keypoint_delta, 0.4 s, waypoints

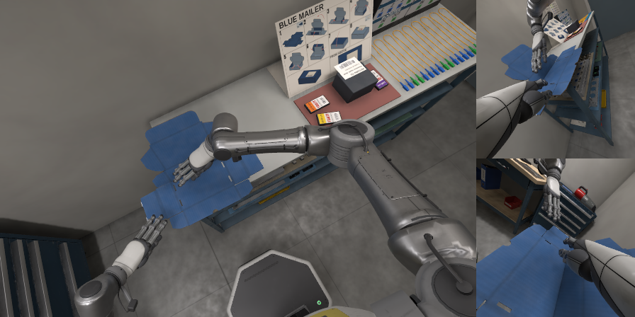R -175 857 289, 0 100 0, -90 0 -45, 39, tips 30 104 101, 29 154 104, 5 166 110, -19 157 105. L -352 880 13, 4 99 11, -35 12 -93, 40, tips 30 -105 101, 29 -155 104, 5 -166 110, -19 -157 105. Base. Camera 1786, -6 93 36, 100 7 0

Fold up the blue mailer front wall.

R500497502495501497504500500t500499500m500500500r499500501 L529506474500501496497500506t500500500i500500500m500500500r500498499 B500500500
